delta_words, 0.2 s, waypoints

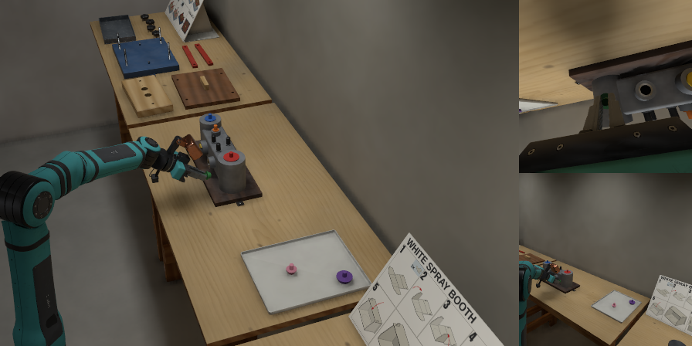R -198 1256 1736, 76 59 27, -34 0 94, 11. Camera 2167, 0 58 81, 100 0 0

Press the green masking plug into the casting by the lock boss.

R left 25 down 10 away 59 tipaway 3 tipright 8 close 11
